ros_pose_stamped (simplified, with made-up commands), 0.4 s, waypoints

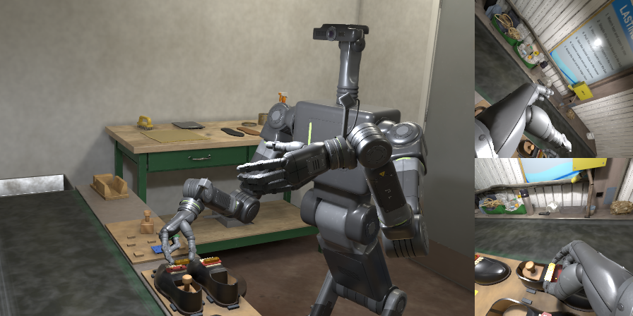R 548 -85 106, 20 66 -73, 96 -29 0, 25, tips 15 20 124, 16 73 126, 6 45 63, -10 43 56, -22 42 51. L 589 213 445, 24 -96 -12, -92 -26 29, 96, tips 15 12 123, 21 -106 124, 4 -106 125, -13 -107 122, -28 -104 102. Base. Camera 1312 908 688, -67 -70 -24, -73 68 4
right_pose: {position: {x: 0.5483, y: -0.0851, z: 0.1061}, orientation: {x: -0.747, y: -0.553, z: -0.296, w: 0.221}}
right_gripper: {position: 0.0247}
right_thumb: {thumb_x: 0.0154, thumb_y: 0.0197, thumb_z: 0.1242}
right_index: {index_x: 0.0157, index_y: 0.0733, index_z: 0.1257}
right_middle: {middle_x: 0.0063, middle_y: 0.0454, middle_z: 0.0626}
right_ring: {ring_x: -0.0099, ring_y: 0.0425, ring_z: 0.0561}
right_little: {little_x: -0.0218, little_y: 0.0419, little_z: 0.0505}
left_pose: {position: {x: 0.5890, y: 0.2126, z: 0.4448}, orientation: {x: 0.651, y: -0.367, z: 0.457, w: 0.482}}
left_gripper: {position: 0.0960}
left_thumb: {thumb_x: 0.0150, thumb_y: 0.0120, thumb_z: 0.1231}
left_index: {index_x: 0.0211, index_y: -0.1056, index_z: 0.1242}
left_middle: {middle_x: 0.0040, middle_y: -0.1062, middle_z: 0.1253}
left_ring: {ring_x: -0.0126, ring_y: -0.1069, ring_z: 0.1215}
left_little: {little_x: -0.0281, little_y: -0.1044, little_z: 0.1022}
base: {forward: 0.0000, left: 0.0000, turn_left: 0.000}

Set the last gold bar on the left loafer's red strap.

right_pose: {position: {x: 0.5487, y: -0.0883, z: 0.1055}, orientation: {x: -0.747, y: -0.553, z: -0.296, w: 0.221}}
right_gripper: {position: 0.0096}
right_thumb: {thumb_x: 0.0164, thumb_y: 0.0345, thumb_z: 0.1213}
right_index: {index_x: 0.0172, index_y: 0.0576, index_z: 0.1226}
right_middle: {middle_x: 0.0063, middle_y: 0.0454, middle_z: 0.0625}
right_ring: {ring_x: -0.0104, ring_y: 0.0420, ring_z: 0.0567}
right_little: {little_x: -0.0214, little_y: 0.0419, little_z: 0.0504}
left_pose: {position: {x: 0.5890, y: 0.2125, z: 0.4449}, orientation: {x: 0.651, y: -0.368, z: 0.457, w: 0.482}}
base: {forward: -0.0003, left: -0.0001, turn_left: 0.000}
